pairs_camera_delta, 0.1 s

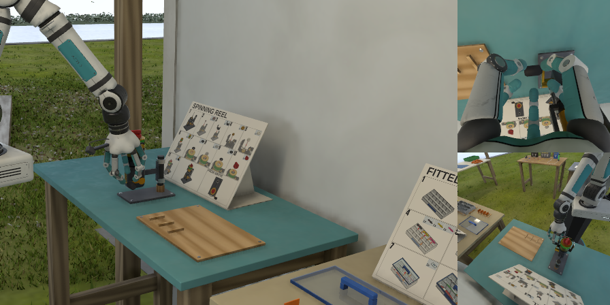R -309 67 1837, 9 89 45, 37 -45 81, 48, tips 0 -32 147, 30 -10 147, 19 28 147, -18 25 146, -30 -9 147. Camera 655, 4 -96 -26

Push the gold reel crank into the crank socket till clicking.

position x=-13 y=-25 z=-24 rotation rx=-0.1 ry=+0.0 rz=+0.0 grip=-2 thumb thumb_x=+0 thumb_y=+0 thumb_z=+0 index index_x=-1 index_y=+0 index_z=+0 middle middle_x=-1 middle_y=-2 middle_z=-1 ring ring_x=+0 ring_y=+0 ring_z=+0 little little_x=+1 little_y=+0 little_z=+0
